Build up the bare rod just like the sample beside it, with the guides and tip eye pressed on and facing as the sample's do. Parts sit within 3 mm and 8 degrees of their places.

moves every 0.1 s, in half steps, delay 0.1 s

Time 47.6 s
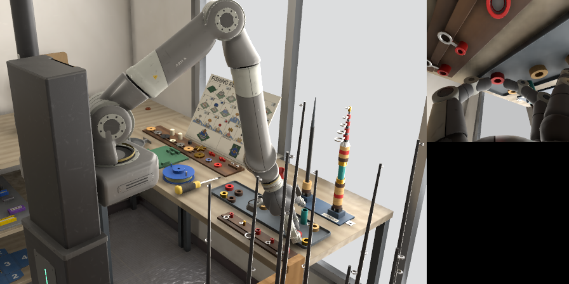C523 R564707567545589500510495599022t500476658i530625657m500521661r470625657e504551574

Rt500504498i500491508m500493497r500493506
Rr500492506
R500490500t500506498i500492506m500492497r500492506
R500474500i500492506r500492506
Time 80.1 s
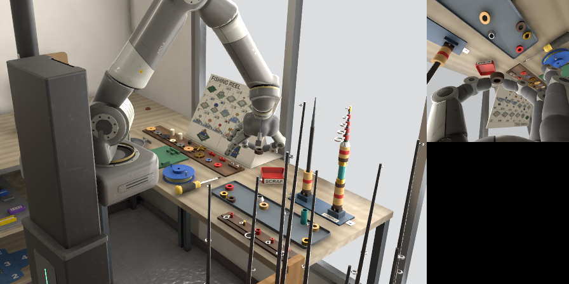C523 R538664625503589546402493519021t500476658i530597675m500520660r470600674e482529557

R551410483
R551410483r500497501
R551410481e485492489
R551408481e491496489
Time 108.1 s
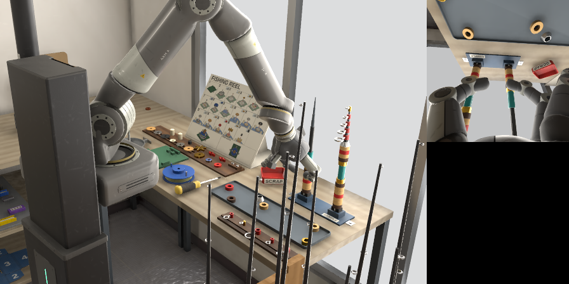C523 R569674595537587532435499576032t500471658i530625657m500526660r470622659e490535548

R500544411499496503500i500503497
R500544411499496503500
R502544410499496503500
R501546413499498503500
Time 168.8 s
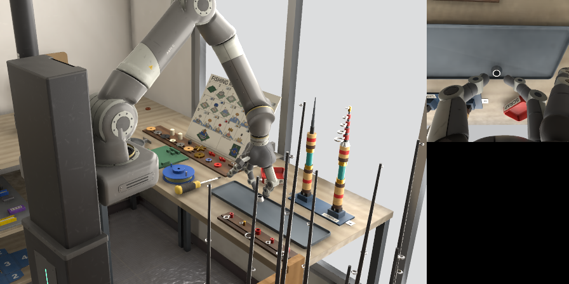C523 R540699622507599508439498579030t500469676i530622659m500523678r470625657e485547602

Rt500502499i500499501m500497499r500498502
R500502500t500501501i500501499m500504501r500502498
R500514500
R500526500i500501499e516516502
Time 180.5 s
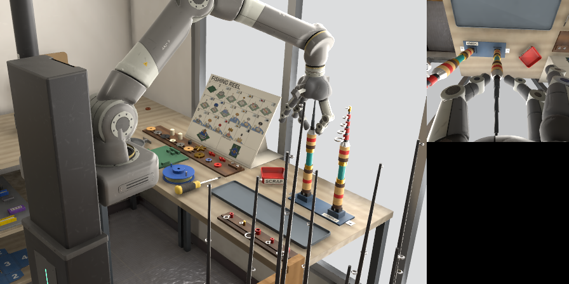C523 R580643624506600506437499578028t500472676i530604672m500523678r470602673e484543597

Ri500512490r500513491
Ri500507494r500511492
Ri500504496r500507494
R493494494i500503498r500503497
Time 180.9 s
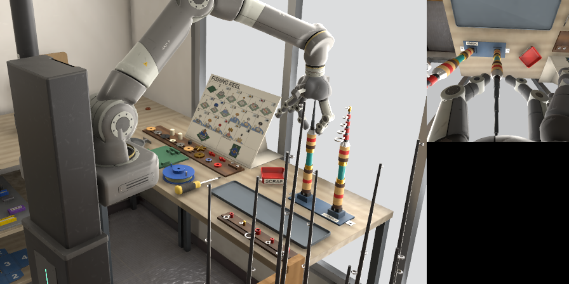C523 R580643624506600506437499578031t500472676i530622659m500526678r470622659e484543597

R481482484
R464474469r500505496
R448472457r500503497
R439482447500498500500r500504496e451448460
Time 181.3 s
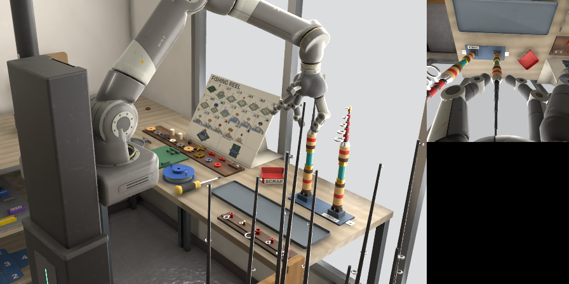C523 R575639620506600506437499578031t500472676i530625657m500526678r470621660e480539594

R437500437500496500500r500501499
R445522434502492499500r500501499
R456542436503490497500
R469546446503490497500
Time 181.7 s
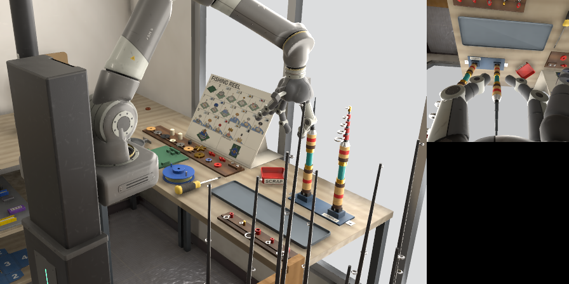C523 R561641606508599508434499575031t500472676i530625657m500526678r470625657e469529586

R480536461503492497500
R488522477
hold
hold
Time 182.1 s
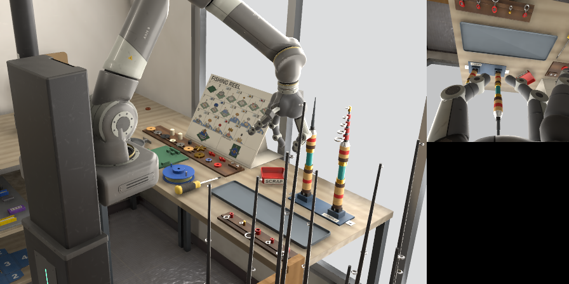C523 R557647598510599510430499572031t500472676i530624657m500526678r470624657e468526581

R500500500
hold
R500500500t500497501m500503501
Rt500481505m500519504
Rt500458506m500542505
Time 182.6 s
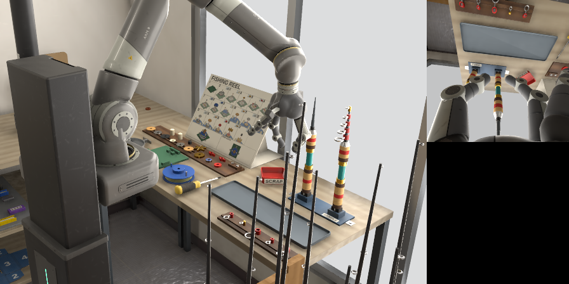C523 R557648598510599510430499572031t500472676i530624657m500526678r470624657e468526581

Rt500443500m500555500
Rm500548496
hold
Rt500483495m500512496
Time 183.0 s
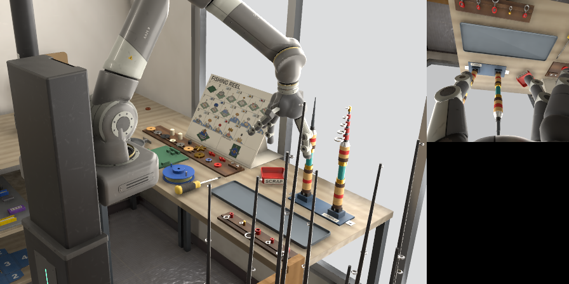C523 R557648598509599510430499572132t500423681i530624657m500578682r470624657e468526581

hold
Rt500494498
R496504495500498500500t500506499m500492500
R491514489502496499500t500512500m500488500
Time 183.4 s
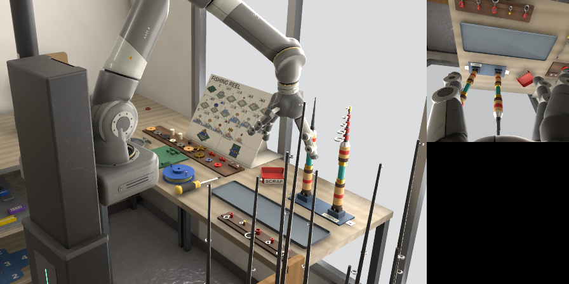C523 R557648598509599510430499572152t500408676i530624657m500590678r470624657e468526581

R487522484m500488500
R485524480501496497500t500509499m500490499
R485524480501496497500t500507499m500489499
R484524481502496499500t500507499m500489499
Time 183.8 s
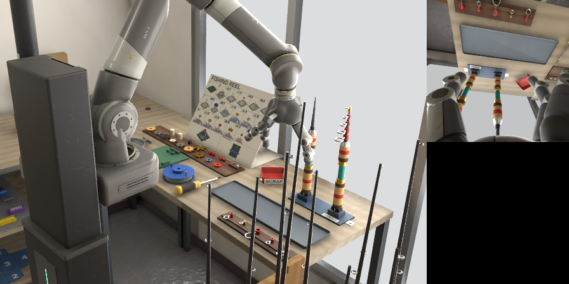C523 R555652595510599511428499570133t500420677i530624657m500576678r470624657e468526580

R484524481502496499500t500507499m500488500
R486522482501496497500t500507500m500487501
R485522480501496497500t500508500m500487501
R485524480502496499500t500508500m500488500
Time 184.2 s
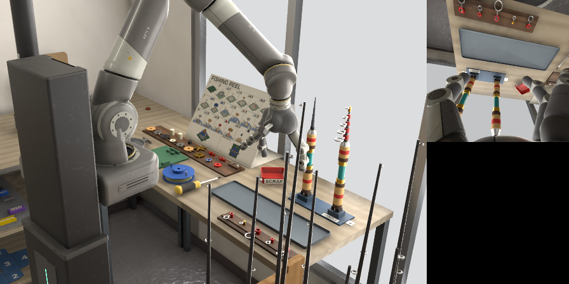C523 R551657591511599513426500568111t500428676i530624657m500562678r470624657e468525578

R486524482502496499500t500509500m500489500
R485524480502496499500t500509500m500488495
R484522483501496497500t500510500m500488490
R484522481501496497500t500510500m500488484
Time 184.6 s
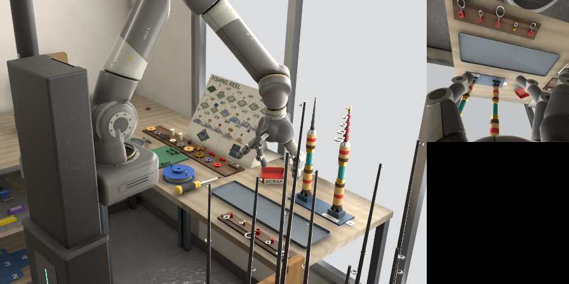C523 R549662587512598514424500565091t500435676i530624657m500550678r470624657e469525576

R485524480502496499500t500510500m500489486
R485524480502496499500t500510500m500490491
R485524480502496499500t500511494m500490497
R486522482t500512489m500490499
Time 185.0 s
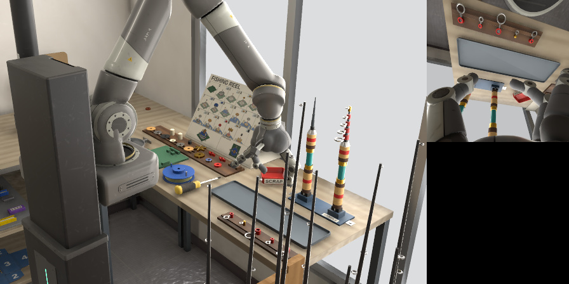C523 R545668583512598516422500563062t500447676i530624657m500533661r470624657e471526574

R486524482502498499500t500512485m500495500
R485524480501496497500t500512486m500495500
R485522480501496497500t500510491m500496500
R484522481502496499500t500508496e514502475
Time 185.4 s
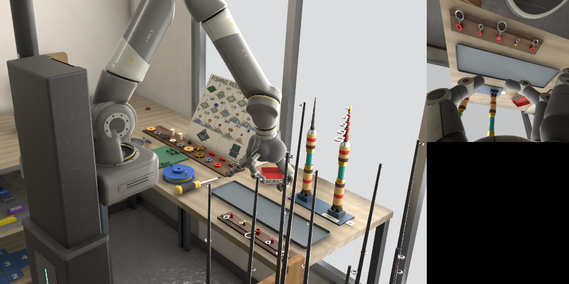C523 R542672579513598517421500561041t500461665i530624657m500525660r470624657e473526571

R486524482504496498500t500506499e517504473
R488526481502496499500t500505500e518506480
R488526486502496499500t500508501e519508484
R488526486t500503500m500497499r500499501
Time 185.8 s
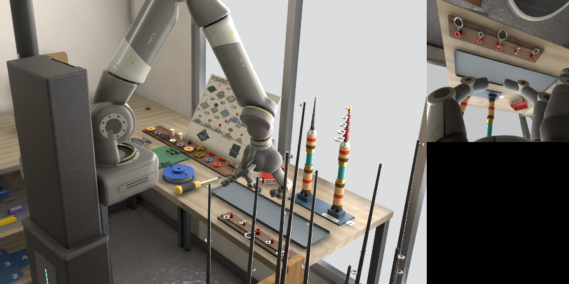C523 R538678574514597519419500558027t500471658i530624657m500521660r470624657e477527567

R488528486502498499500t500503500m500500499r500501500
R490530487t500500499m500498499r500500501
R491530489502498499500t500503498i500498502m500496498r500496504
R492530490t500501500i500500499m500499500r500499500
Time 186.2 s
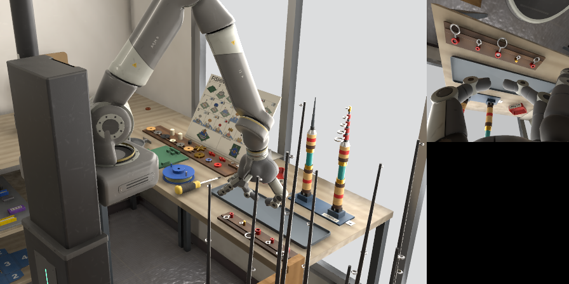C523 R536684572514597520418500557022t500475658i530624657m500520659r470625657e482529563

R492530490501498497500t500502500m500502501r500501499
R494532492t500501501i500502498
R497532493500498500500i500505496
R498532496i500505496
